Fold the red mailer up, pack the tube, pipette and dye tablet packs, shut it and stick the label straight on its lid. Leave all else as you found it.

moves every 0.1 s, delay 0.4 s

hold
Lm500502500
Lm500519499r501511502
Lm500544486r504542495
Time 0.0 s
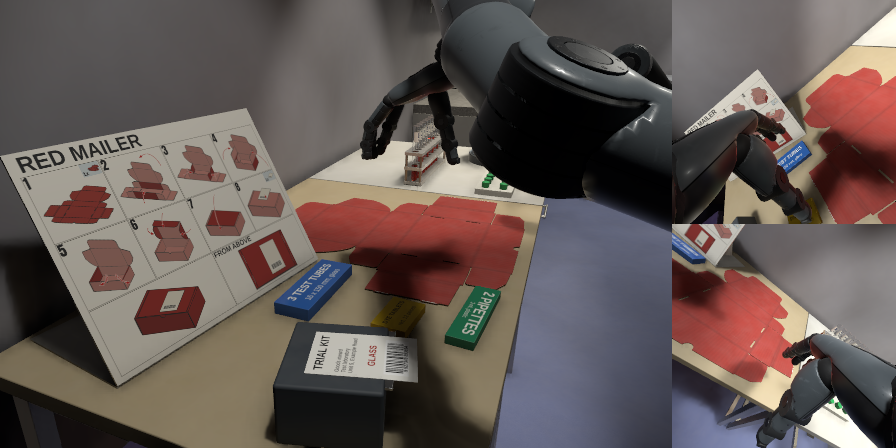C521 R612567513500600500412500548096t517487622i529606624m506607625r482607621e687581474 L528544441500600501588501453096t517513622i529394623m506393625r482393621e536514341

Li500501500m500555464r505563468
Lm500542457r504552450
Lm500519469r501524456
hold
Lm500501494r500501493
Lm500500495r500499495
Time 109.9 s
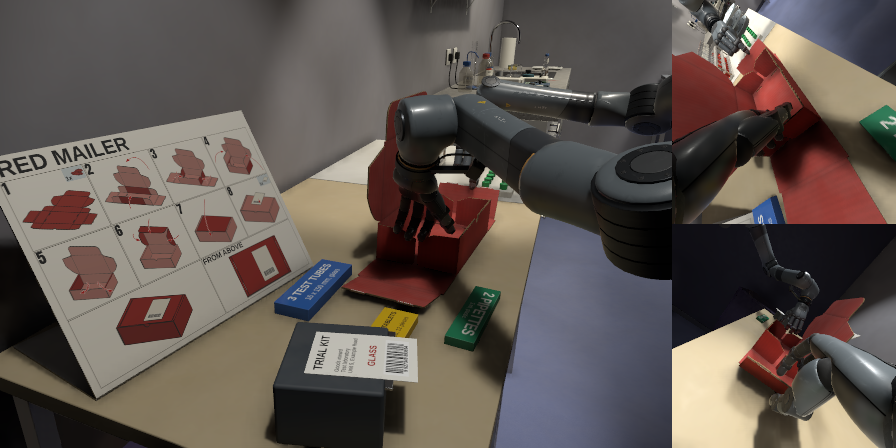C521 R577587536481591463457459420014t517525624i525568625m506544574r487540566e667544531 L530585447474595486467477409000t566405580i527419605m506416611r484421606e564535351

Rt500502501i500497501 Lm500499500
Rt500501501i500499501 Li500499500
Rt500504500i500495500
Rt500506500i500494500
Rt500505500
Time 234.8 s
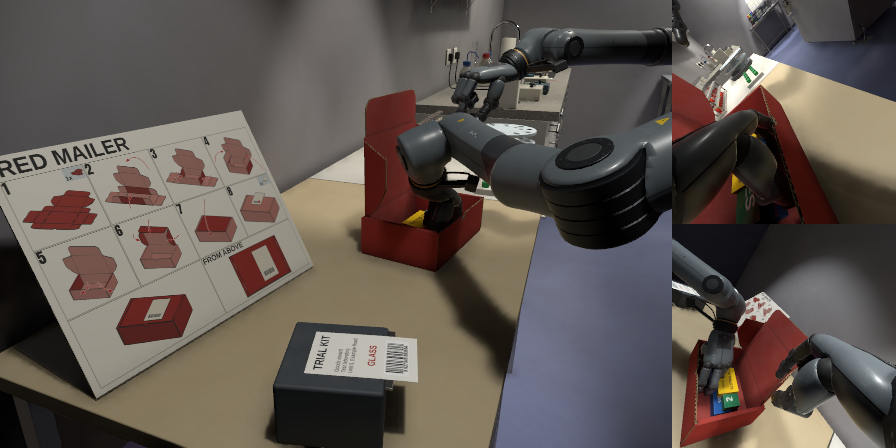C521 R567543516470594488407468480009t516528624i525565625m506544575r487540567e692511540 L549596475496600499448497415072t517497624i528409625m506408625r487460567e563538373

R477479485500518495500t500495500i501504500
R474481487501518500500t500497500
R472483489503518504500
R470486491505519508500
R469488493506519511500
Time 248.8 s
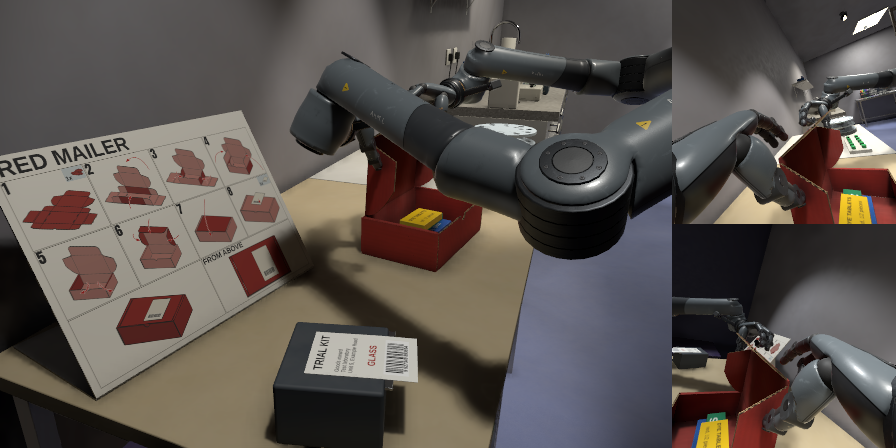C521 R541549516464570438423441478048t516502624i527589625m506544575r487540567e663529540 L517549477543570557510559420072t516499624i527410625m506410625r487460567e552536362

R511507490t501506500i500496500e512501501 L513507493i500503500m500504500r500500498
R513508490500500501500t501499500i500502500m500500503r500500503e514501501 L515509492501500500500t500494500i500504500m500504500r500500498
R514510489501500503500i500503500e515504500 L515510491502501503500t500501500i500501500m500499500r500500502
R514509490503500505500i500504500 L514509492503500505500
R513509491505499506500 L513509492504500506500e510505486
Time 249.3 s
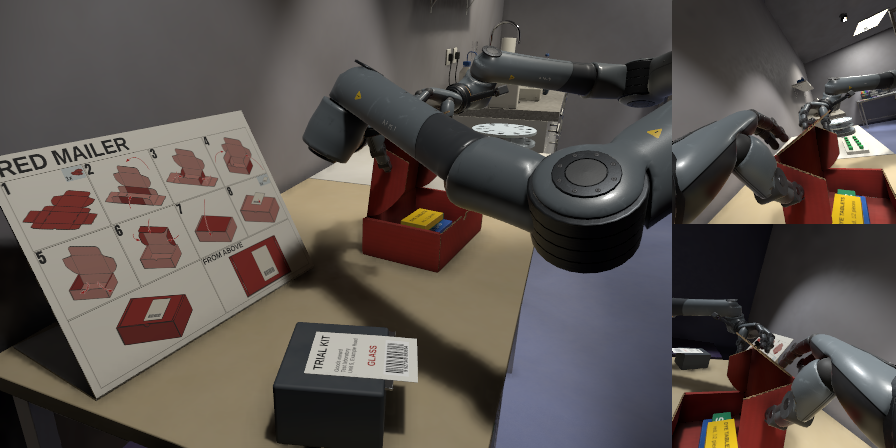C521 R544551512462569438423440479038t516509624i527582625m506544572r487541563e668530540 L522551475543569558511560421061t517492624i527413625m506415625r487460565e555538358

R512509491505499507500i500499500 L513509492504500507500
R511510492506500508500t500505500i499494500m500500499r500500499 L512511492505500509500
R511511492506500509500t500506500i499493500m500500498r500500498 L511511493506501509500
R511511492506500509500t500506500m500500497r500500497 L511511493506501509500t501500500
R510512492506500508500t500506500i500494499m500500497r500500497 L511512494505500509500
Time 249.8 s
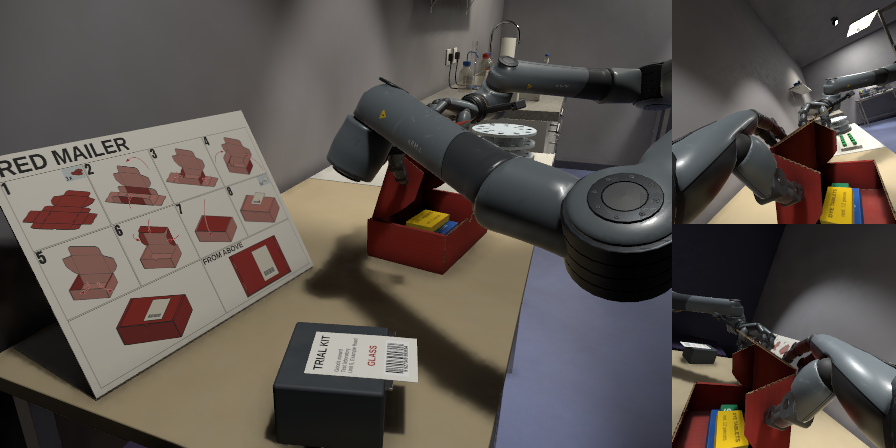C521 R551556507457569442429434475042t517506624i527586625m506544575r487540567e676533539 L529556471536569562505565425063t516493624i527414625m506414625r487460567e560541350

R508513493506500507500m500500497r500500497 L509513495504500508500t501499500
R507514494505499506500t500505500i500494500m500500497r500500497 L508513495503500507500
R506515495505499504500i500496500m500500497 L507514496502500506500
R505516495505499503500t500501500i500498500r500501498 L507515497501501506500
R504516495506500501500t499499500i500499500r500501500 L506515499499501505500
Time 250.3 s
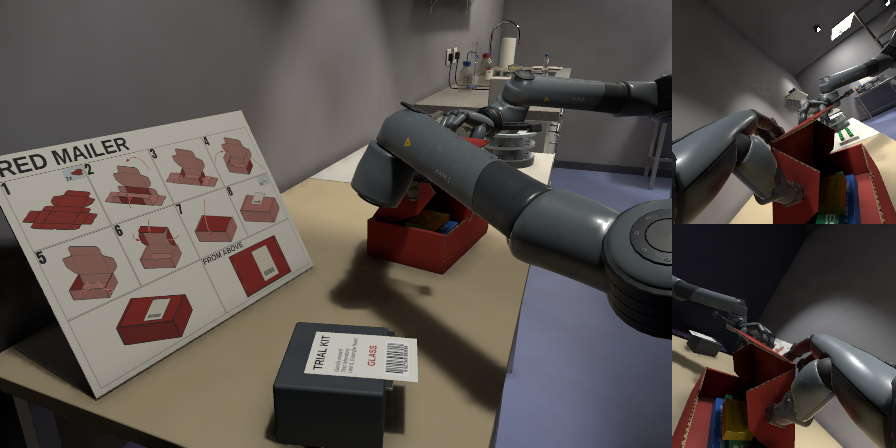C521 R557562503446568451439428467034t517511624i527580625m506544571r487540563e683539536 L534562467525568569493572431063t517494624i527414625m506414625r487460567e568547346

R503514496506500499500m500500501r500500501 L505515500497500505500t500498500e500497496
R503507499505500499500i500501500m500500502r500500502 L503512500497500504500
R503498502503500499500t500499500m500500503r500500502e502489506 L502508500498500502500
R504487506m500500503r500500502 L501505500498500501500
R505476508501500499500 Lt500499500
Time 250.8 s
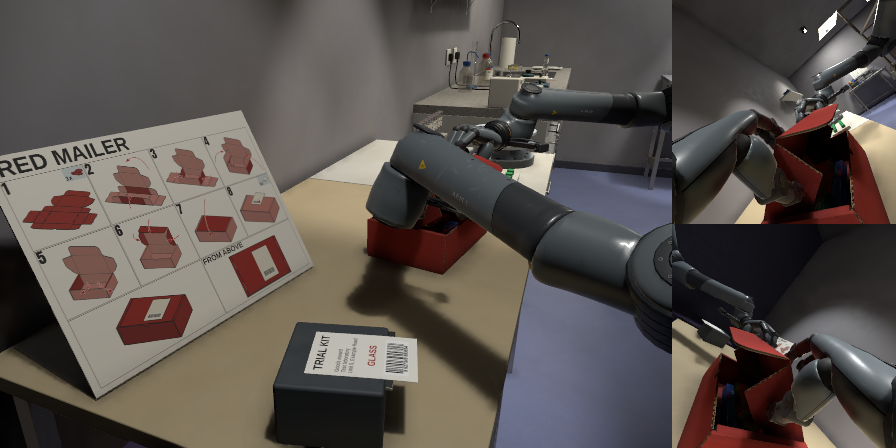C521 R559570501443570457442429460033t516512624i527580625m506544568r487541561e686542534 L537570466518570569484571431063t517493623i527414625m506414625r487460567e571549344

R505468503502503495500m500500499r500500499
R504465497503507490500t500499500i500502500m500500499r500500499
R501476494502508489500t500497500i500504500m500500501r500500502
R499489494502507491500m500500503r500499503 Li500502500
R498495495502507492500m500500503r500499503e492462507 Li500503500
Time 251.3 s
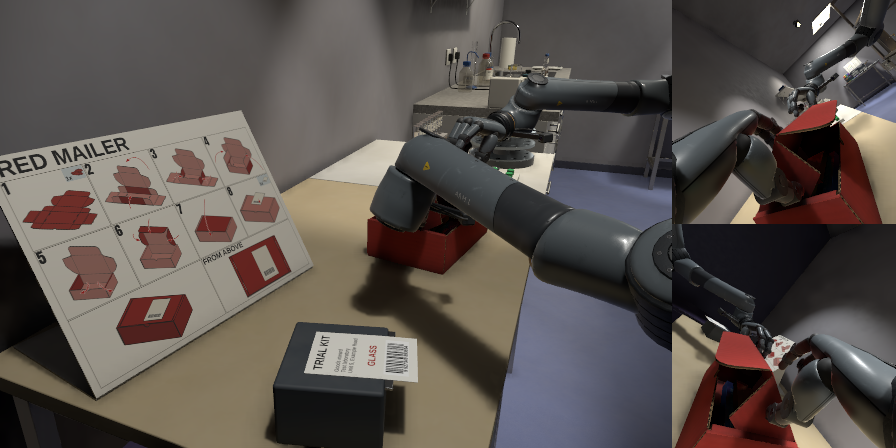C521 R562561503446574461439433458035t516511624i527580625m506544571r487541563e689532538 L538572466516572567483569430062t517492623i527413625m506414625r487460567e571549343

R498496497501506493500i500501500m500500502r500500502e492471504
R498495495500506493500m500500502e493484502
R498495494501506493500e497496501 Li500504500
R498496492501506492500
R494497487502512485500t501501500
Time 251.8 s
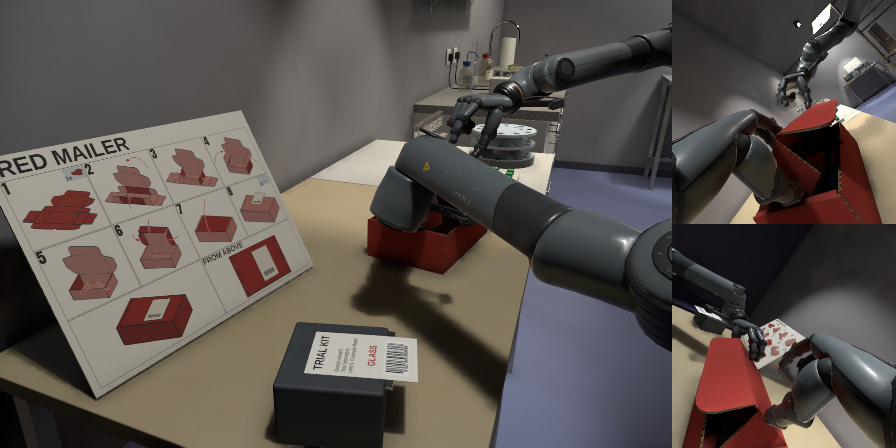C521 R562554501455584471424446464040t516508624i527584625m506544574r487540566e686507545 L538572465516572567483569430062t517492623i527413625m506414625r487460567e571549343

R489495482503519478500
R486493479502524476500 Lt500499501
R486493476502525476500 Li500504500
R486495474501527478500t500502500i500496500m500500499
R486495473502529481500t499500500i500499500m500499500 Lt500501500i500503500
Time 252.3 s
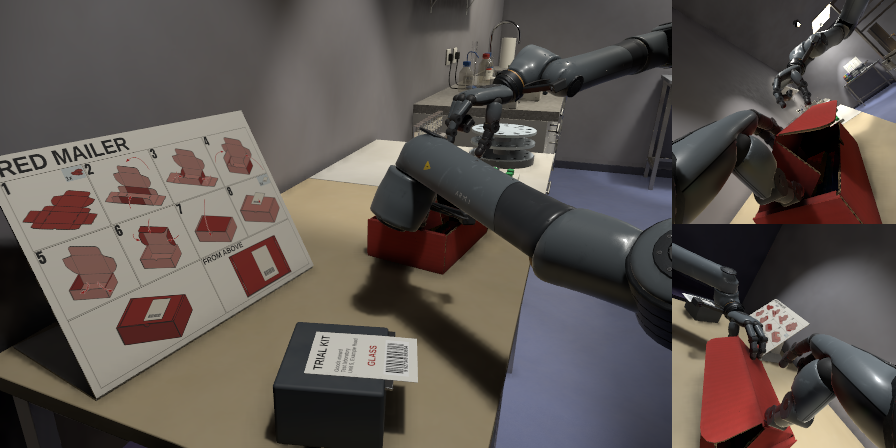C521 R560553495473594480407469480040t517508624i527584625m506544575r487541566e678513545 L538572466516573567483569430062t517493623i527414625m506414625r487460567e571549343

R486498472503531484500t499500500m500499500e434494479 Lt500496500m500502500r500500499
R487502472505531487500t500499500i500502500m500500501 Lt500494499i500503500m500503499r500500498
R491514479506525491500m500501500 Lr500500497
R495524489505517494500 Li500505500m500503500r500500497
R499520497503509497500 Lt501496500i499506500m500504500r500500497
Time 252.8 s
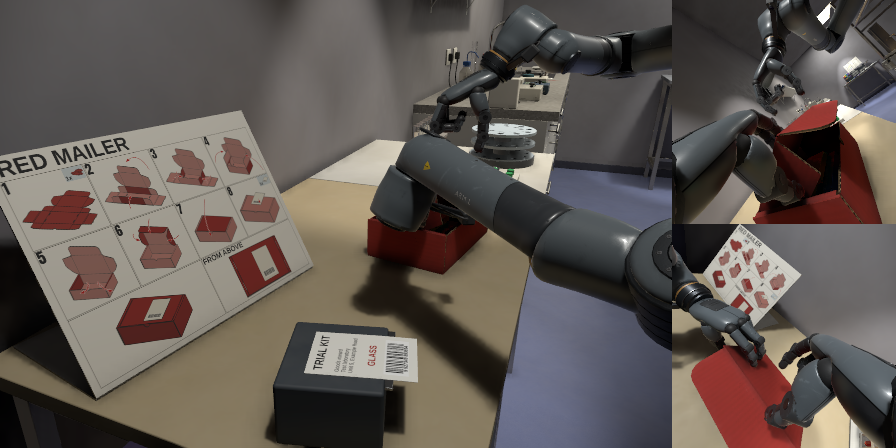C521 R553550482502599488405505530038t516509624i527583625m506543575r487541566e646515539 L538572466516573567483569429062t517493624i527414625m506414625r487460566e571549343

Li499507500r500500497
Lt500497500
Lt500499500i500504500r500499498
Lm500499500r500499500
R501501499 L500500499t500501500i500503500r500500501
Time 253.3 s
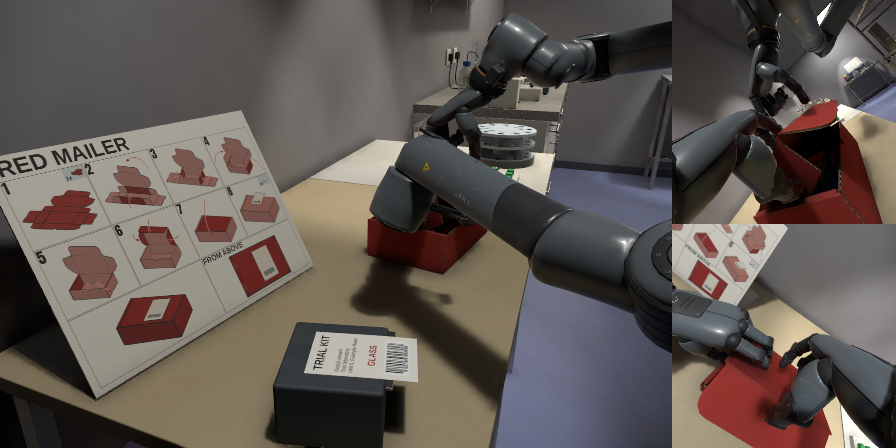C521 R551558476509599494418511556039t517508624i527584625m506544575r487541566e632516530 L538572466516572567483569430054t517488624i527415625m506420624r487459562e571549343

R506506497500500499500 L496493496m500498501r500500502
R512512494500501499500 L492484492i500502500r500501502
R510509494 L490480490r500500502
L488481490i500502500m500501500r500500502
R501501499 L473488497492504502500t500503500i500497500m500496500r500500504
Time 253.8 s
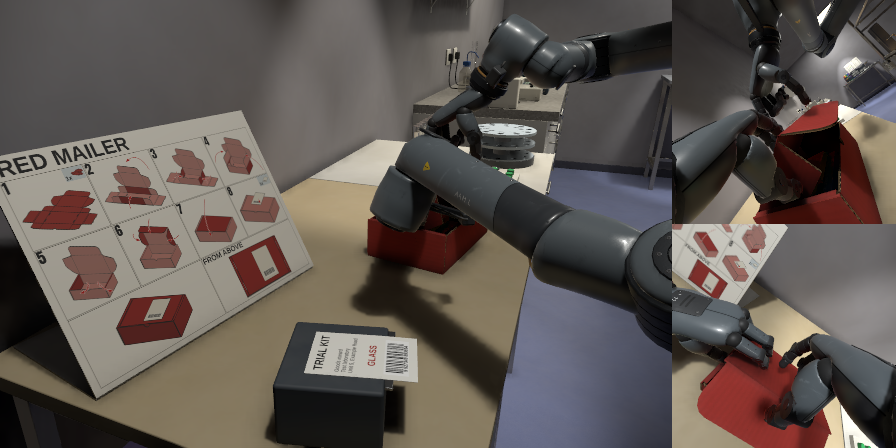C521 R552559476509599494418511555039t517508624i527584625m506544575r487541566e632517530 L537571465516572567483569430056t517490624i527416625m506419624r487459562e570548343

Ri500498500 L457497506482508504500t500501500i500498500m500497500
L449503515477509506500m500498500
L452507522476509506500t500497500i500503500m500503500e458469558
L467511533476509506500i500501500m500502500
L484515545476508506500t501488499i500506500m500506499r500500498
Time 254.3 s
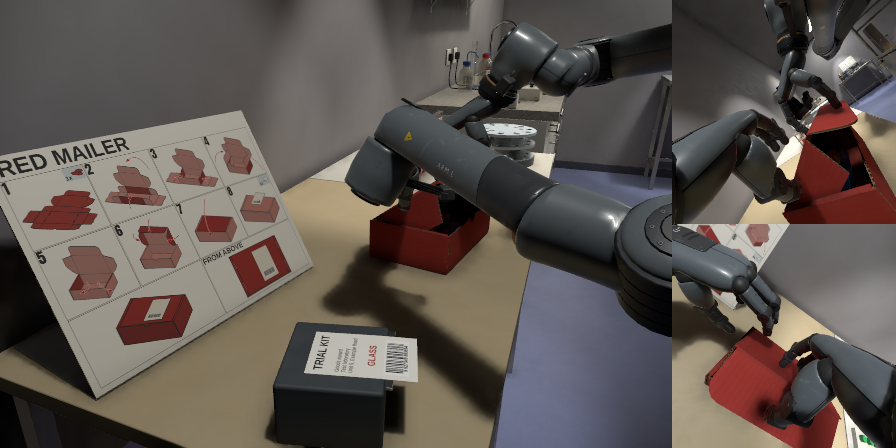C521 R554561474509599494418511556040t517508624i527585625m506544575r487541566e633519530 L525565462518581556477559423059t517491624i527416625m506416625r487459566e561541348

L501520549482506506500t500496500i500504500m500504500r500501500
L512523547489504504500t500494500i500504500m500504500
L520528540495501502500t501485498i499509499m500509498r500500498
L525529535t500501500i500501500m500501500r500499500
L525526524r500500501
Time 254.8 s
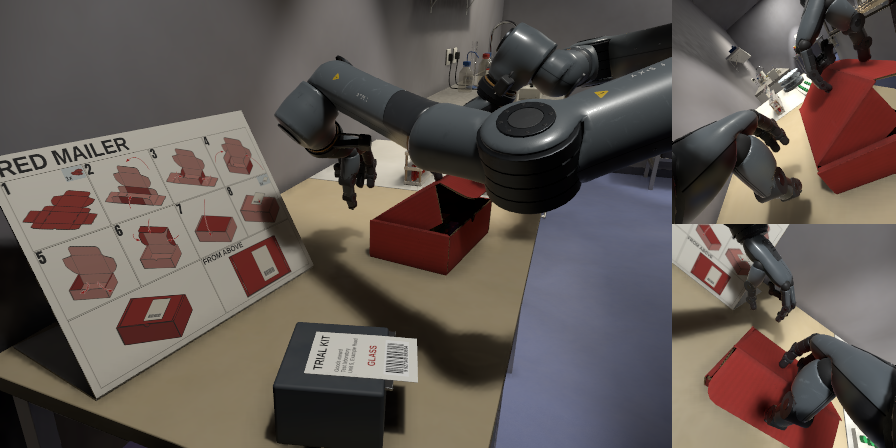C521 R554561474509599494418511556040t517508624i527584625m506544575r487541566e633518530 L510572480515598516459521411046t517483623i527420625m506421624r487460566e546529383

L520519513m500496501r500500502
L512511505
Lm500499500
hold
hold
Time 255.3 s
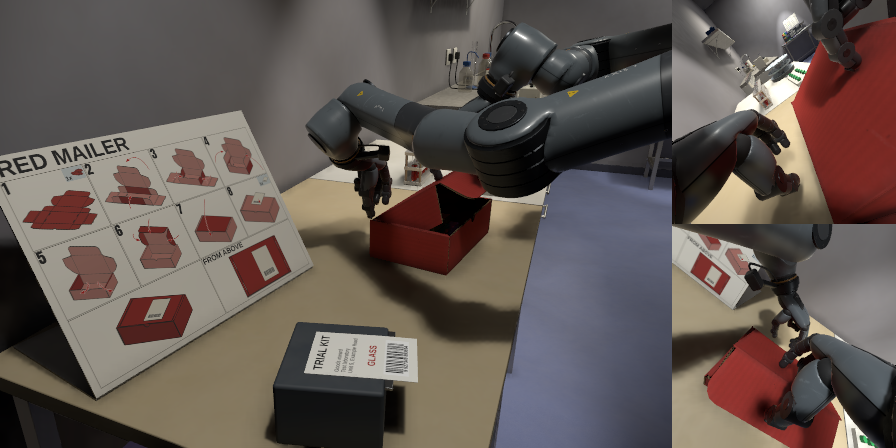C521 R554561474509599494418511556040t517508624i527584625m506544575r487541566e633518530 L521586495514598511458516411043t517483623i526423625m506423624r487460567e550533395

R502502499503500505500 L504500496
R503504498507499510500 L508500492500499500500e498501484
R504505497509498513500 L510500489
R504505498509499513500t500501500 L510499490500499500500
R501506500507500511500 L506500494
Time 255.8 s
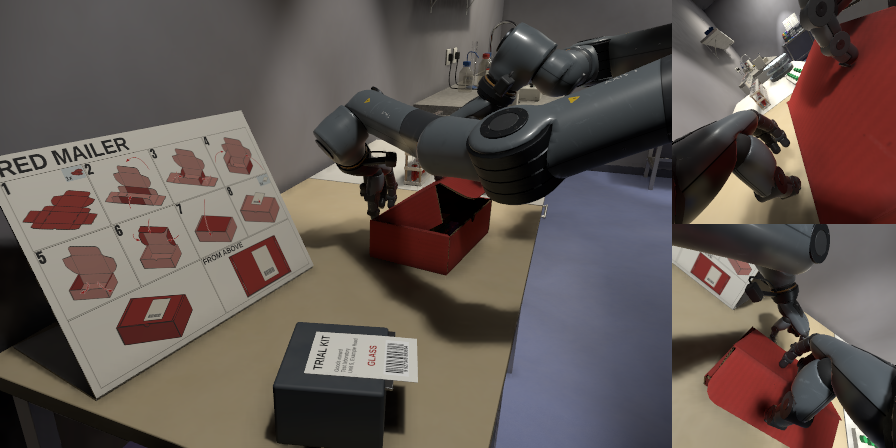C521 R554561474507600495418508556040t517508624i527584625m506544575r487541566e633519530 L523587495513598512458516411045t517484623i526422625m506422625r487460567e550534394

R497506502505500509500
R496506503504500507500
R496506504504500506500i500501500e499498500
R495507504504500505500t501503500e499499500
R494507504503500505500
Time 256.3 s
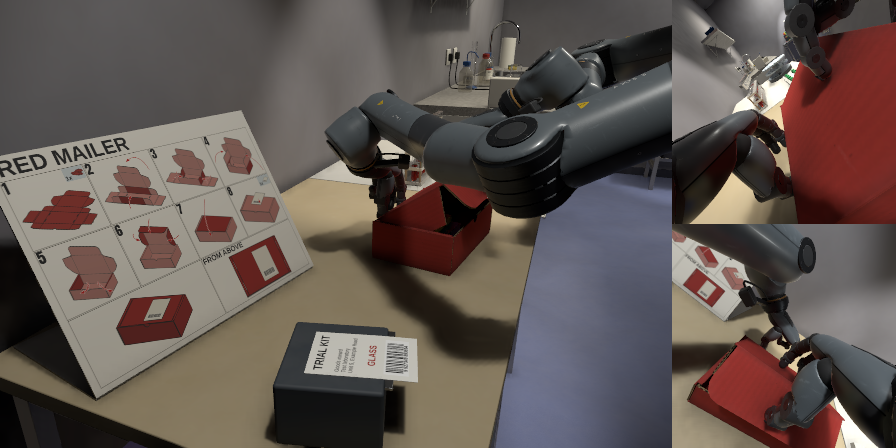C521 R554564474486599509418483554040t516507624i527583625m506544575r487541566e635521531 L527586491513598512459516410046t516484623i526422625m506422625r487460567e549535387

R493508505501500502500 Lt502500501
R492508506500500499500t501504500
R493508505
R495509503500500501500
R499510501502500503500t500505500
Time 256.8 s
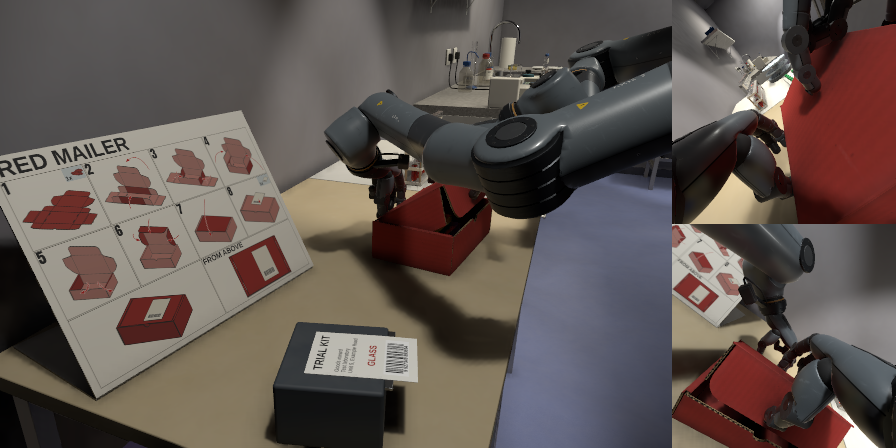C521 R551567476478597514419474553041t517507623i527584625m506544575r487541566e635521531 L527586491513598512459516410046t516485623i526422625m506422625r487460567e549535387

R501510500503500504500 Lt502500500
R502510500
R502510500t500506500m500499500 Lt502499499
R501509500501500501500 Li500499500
R502508499501500502500
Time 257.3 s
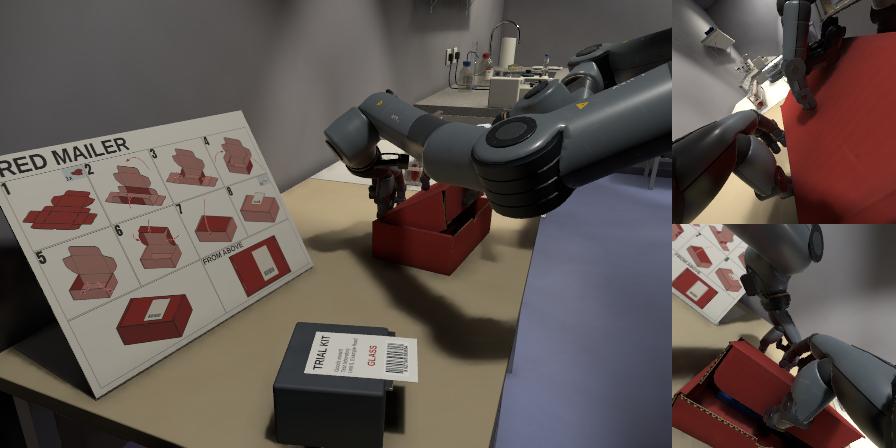C521 R550571477476596516420471552041t517507623i527584625m506544575r487541566e635523530 L526586491513598512459516410046t516485624i526422625m506422625r487460567e549535387

R503508499502500503500t500506501i500499500m500500501
R503509498502500503500
R502506499501500502500t500505500i500496500
Rt500507500i499491500m500500498r500500498 Li500501500
Rm500500497r500500497
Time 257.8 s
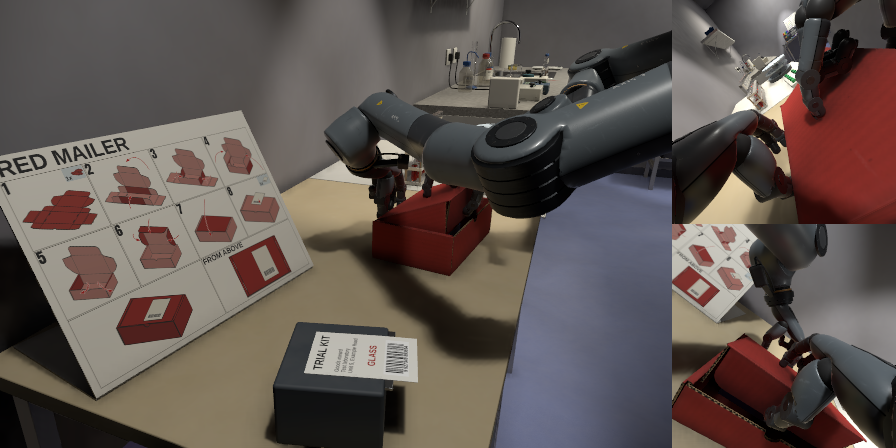C521 R551575476473595518421468552041t517507623i527585625m506544574r487541566e635526529 L527586491513598512459516410046t517484623i526422625m506422625r487460567e549535387

hold
Ri499492500m500500497r500500498 Lt501501501
R501502500t500505500i499494500m500500499
R502502499498500496500t500502500i500498500r500500501e499496501
R502501499496499493500t500499500i500501500m500500502r500500501
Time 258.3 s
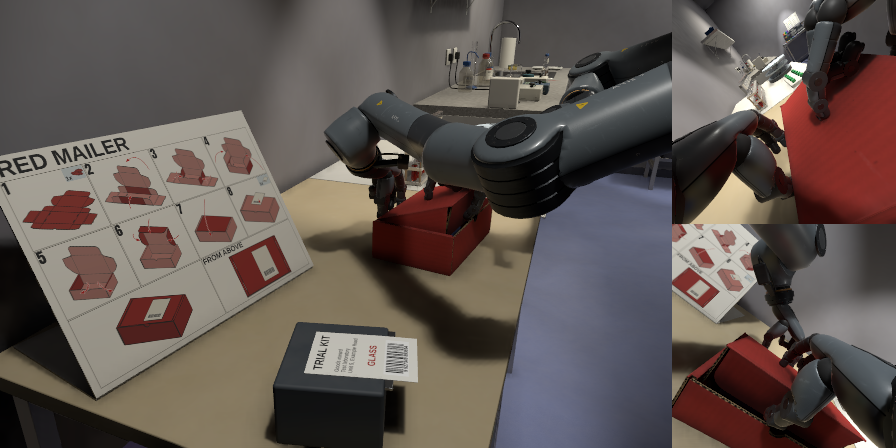C521 R551576476470594519422465551040t517508624i527585625m506544572r487541564e635527529 L527586491513598512459516410046t517484623i526422625m506422625r487460567e549535387

R503500498495499492500t500498500i500501500 Lt501499500
R503500498495499491500t500499500i500499500m500500501
R503500498495499491500t500498500i500499500
R503500497494498491500t500497500i500500501
R503500497494499490500t500494500i500503501m500500501r500500501 Lt501499500
R503499497494499490500t500495500i500500501r500500502 Lt501498500
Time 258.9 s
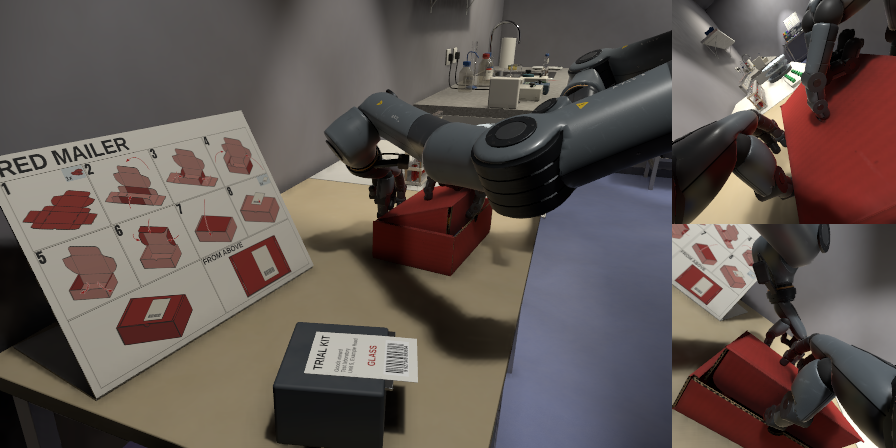C521 R552576476477596514419473552043t517507624i527590624m506544573r487541564e636525530 L527586491513598512459516410047t517485624i526422625m506422625r487460567e549535387

R503499498494499490500t500493500i500503501m500500502
R502500498494499490500t500497500r500500502e498494501 L498497499
R501502499494500490500 L486482498t501499499
R500503499494500491500i500499500 L472465495t500499499
R501504499495500492500 L467460484500499501500t499496500i500502500m500502500r500500499
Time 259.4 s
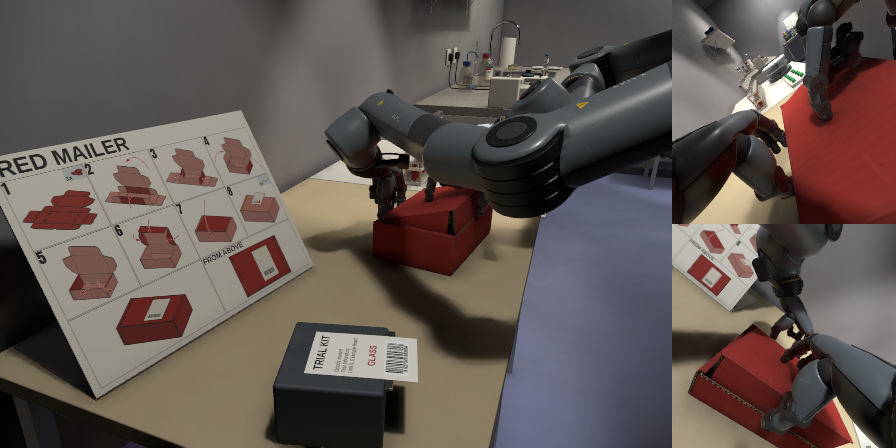C521 R554574475492600504416491553054t517499624i528596625m506544573r487540565e636523531 L527586491513598512459516410046t517484624i526422625m506422625r487460567e549535387

R501506498496500493500i500498500 L469465471500496502500t499499500r500500499
R502507498497499494500 L473472460500487504500t499496500i500502500e495487456
R502507498498499496500i500497500 L477476454500478506500t500488498i499507499m500506499r500500498
R502508497 L479478451500474507500t500498500i500504500m500504500r500500501
R502509498499500498500i499495501 L481479452500474507500t501494499i500504499m500504499r500500499
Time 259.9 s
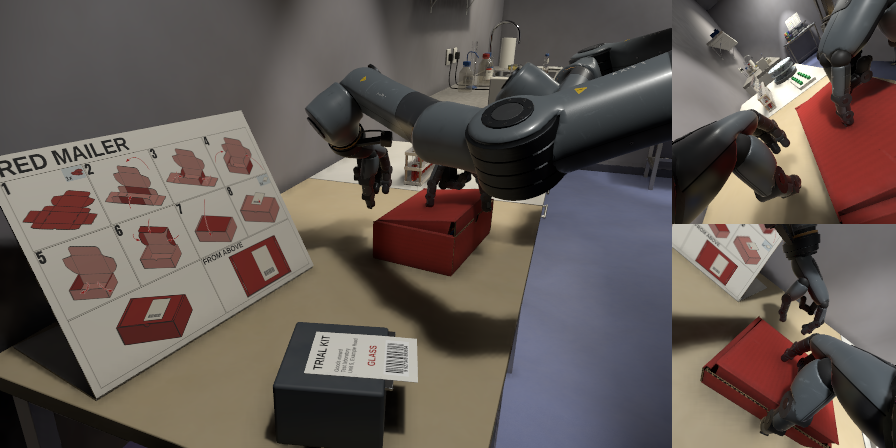C521 R555575474507600495416508553058t517497624i528598625m506544575r487541567e635522531 L516573486512599512460516410042t517481623i526423625m506423624r487460566e546528384

R502507499 L486483451501474506500t500503501i500500501m500501500r500500501
R502505499i499495501 L492489448502474505500t500500501i500501500
R502495499i499494501 L501495445504474505500t501490498i500506499m500506499r500500499
R502483499 L509500447505475505500t500498500i500504500m500504501r500500501
R501477499i500498500 L513502456505479504500m500503501e533467457
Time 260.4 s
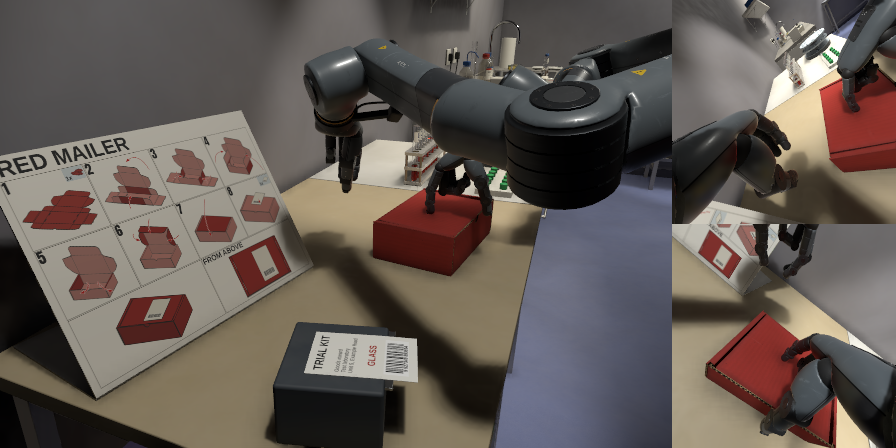C521 R555577474510599493416512553058t517497624i528599624m506544575r487541567e635523530 L503560461494599514499514401029t517474623i526429624m506428624r487460566e550521352

R501480500i500502500 L513502466505483503500t500498500m500500501r500500501e528470469
R500484501e498490502 L512504471505486502500t499502501e526480476
R499485501i500502500 L511506473504487502500e526494477
R499484500 L510505472505487503500e529506478
R500484499 L509504471506486504500t500501500e532522479
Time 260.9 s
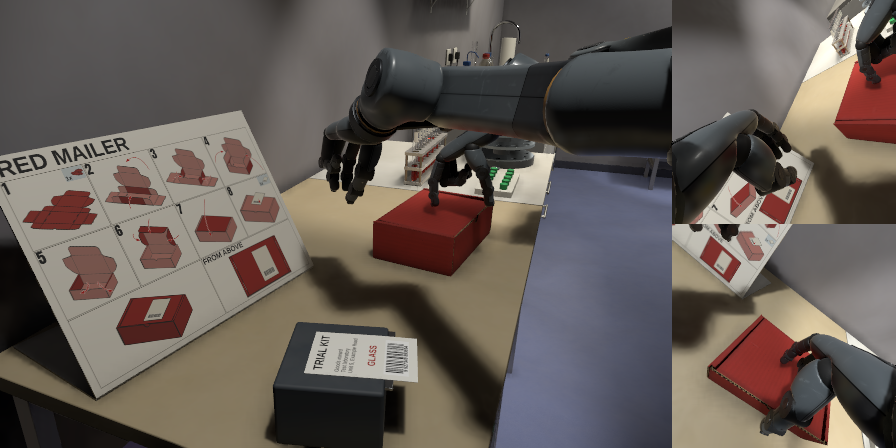C521 R556571473511599493416514552055t517497624i528593625m506544575r487541567e634520531 L505558435478596516540524411023t517472623i525433625m506432625r487460567e567505325

R501484499 L509504470506486504500
R501488500 L510503464507483506500e551547480
R500495500 L512505454509478508500e571559484
R500499500 L515506446511475510500e588562494
L517507442512473512500e596554507
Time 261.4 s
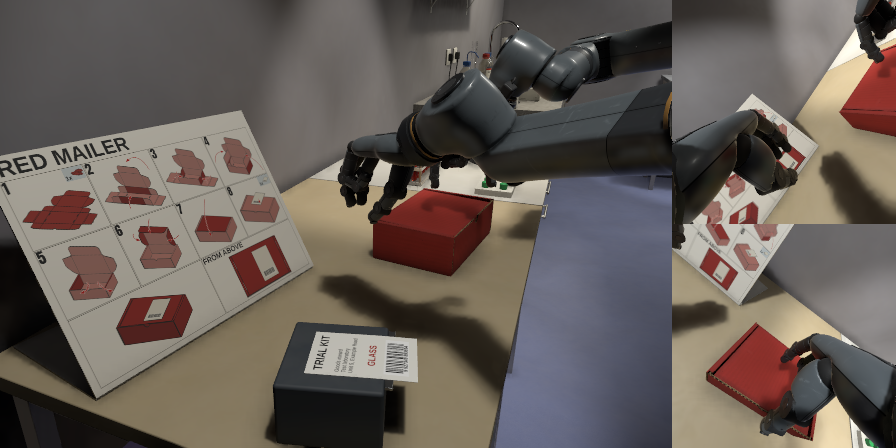C521 R556562473512599492416514553056t517497624i528596625m506544575r487541567e633516532 L511559420469593519558535427024t517473624i525433625m506432625r487460567e584511314

L517507442511473513500e596545521
L517508445511473513500e593540538
L516509446509478511500e585529547
L516509446505486507500e572514547
L515509450502493503500e553504539
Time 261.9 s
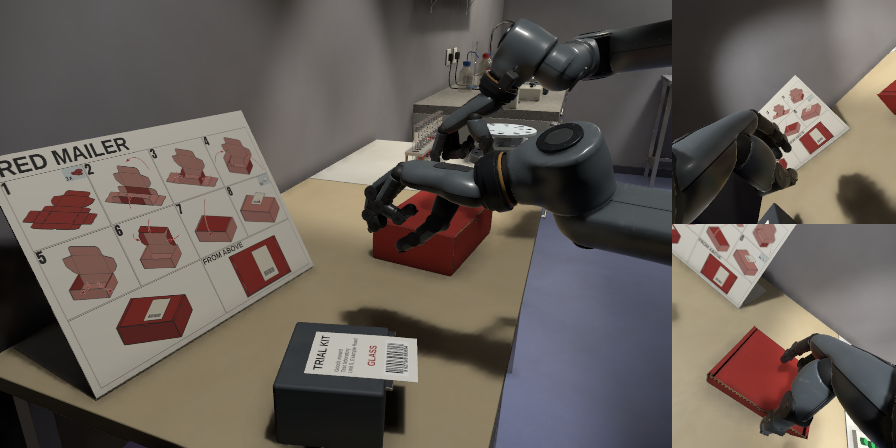C521 R556560473512599492416514552056t517497624i528596625m506544575r487541567e633515532 L519561395445581519573558463024t517473624i525433625m506432625r487460567e628539313

L511507462
L506505476
L502503489
hold
hold
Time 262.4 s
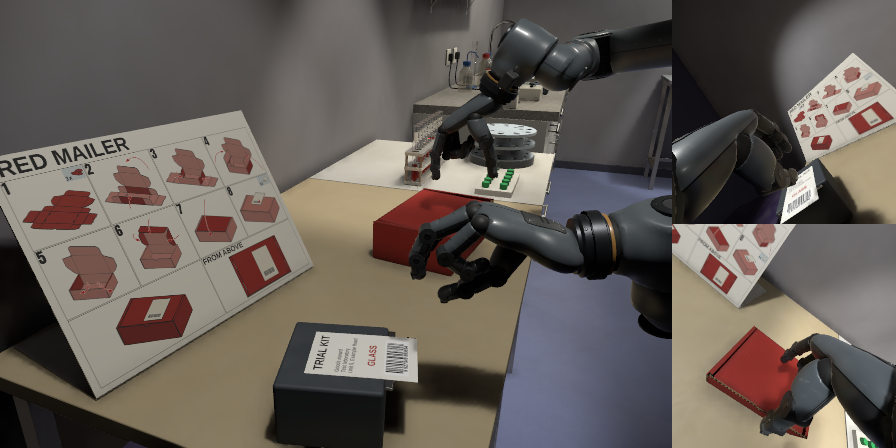C521 R556560473512599492416514552056t517497624i528596625m506544575r487541567e633515532 L527563368430571510570571489024t517473624i525433625m506432625r487460567e661546334

hold
hold
hold
Le499497496
Le498494492
Le497492489
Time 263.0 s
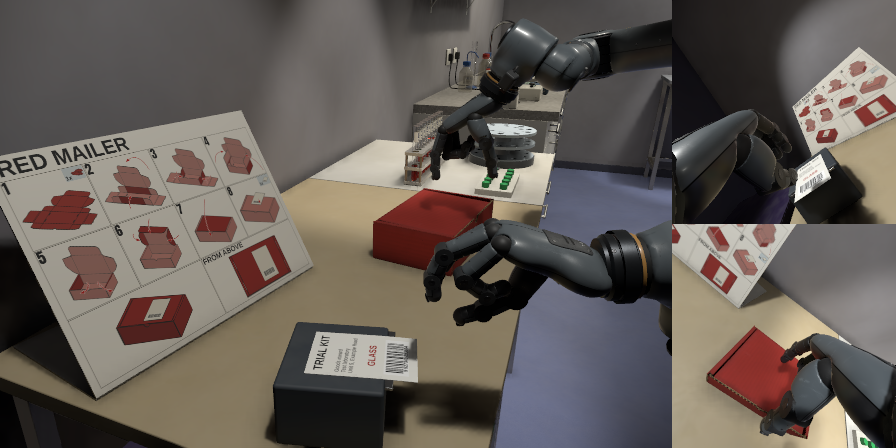C521 R556560473512599492416514552056t517497624i528596625m506544575r487541567e633515532 L528564364430571510570571490024t517473624i525433625m506432625r487460567e663546335

Le496489486
Le494485482
L500501499e491481478
L500508498500498502500e482470467
L500514499501498508500e476467465
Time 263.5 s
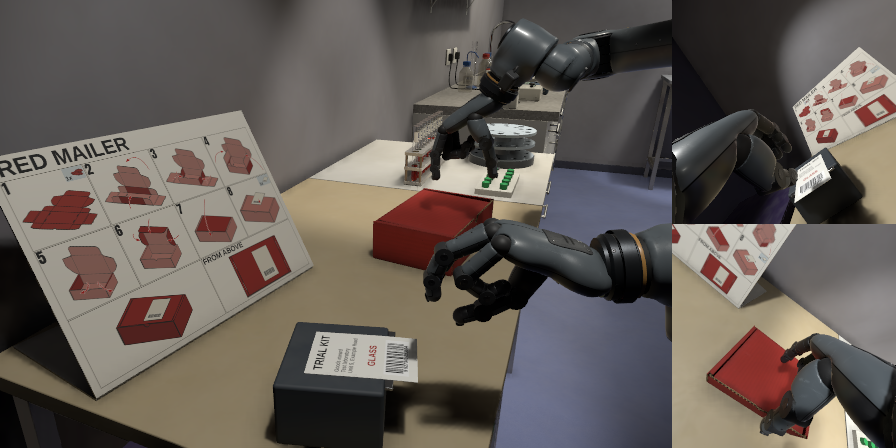C521 R556560473512599492416514552056t517497624i528596625m506544575r487541567e633515532 L528564364430570510570571490024t517473624i525433625m506432625r487460567e662542331

L500517500502499511500
L501517500502500512500
L499522499502499514500
L497530499503498518500
L490528500502499515500
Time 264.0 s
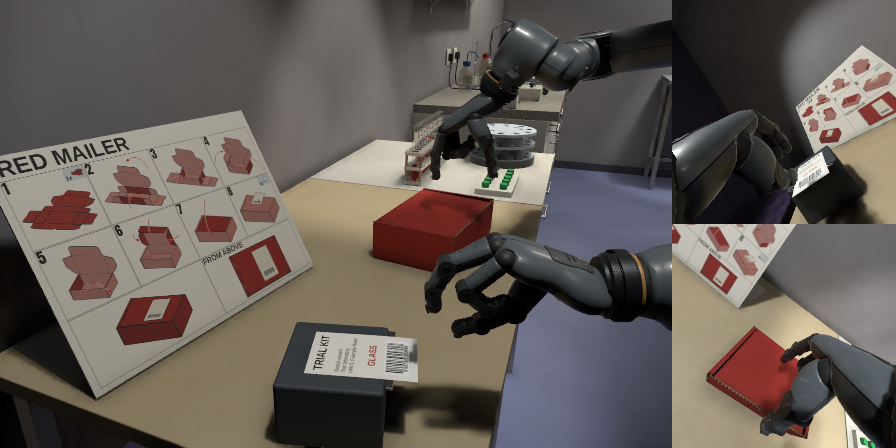C521 R556560473512599493416514552056t517497624i528596625m506544575r487541567e633515532 L528568364423563509562578492024t517473624i525433625m506432625r487460567e653530317

L482518502
L481508502500500501500
L488503501
L493500501
L494499501i500501500m500501500
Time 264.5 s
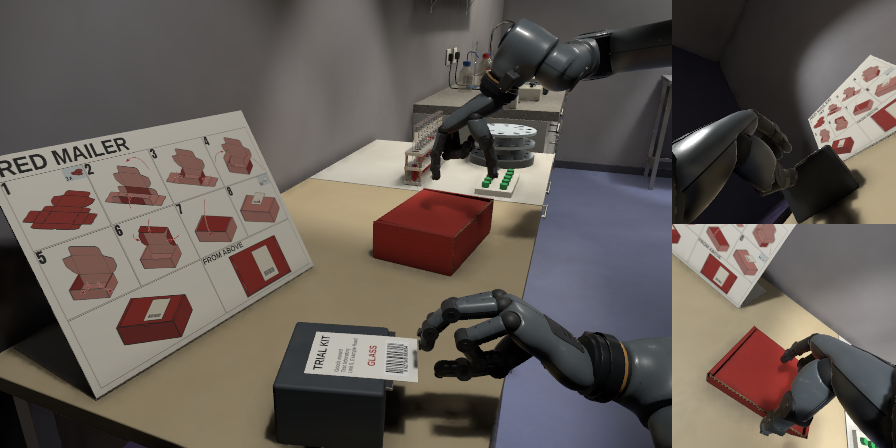C521 R556560473512599492416514552056t517497624i528596625m506544575r487541567e633515532 L523580364410542510542591495024t517473624i525433625m506432625r487460567e642540318

L495499500t500495500i500505500m500505500
hold
Li500505500m500505500
Lt500496500i500505500m500505500
Lt500496500i500505500m500505500
